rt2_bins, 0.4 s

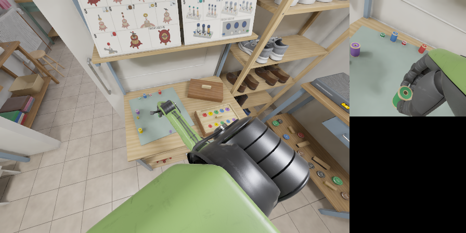R 527 -222 981, 7 15 -99, 91 -42 0, 19, tips 16 28 124, 24 64 125, 6 61 125, -10 41 59. Base. Camera 106 -41 1660, 43 -31 -85, -59 -81 0

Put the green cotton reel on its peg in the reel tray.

0 168 79 140 128 127 96 243 128 129 128 128 128 128 128 128 128 128 129 127 128 128 128
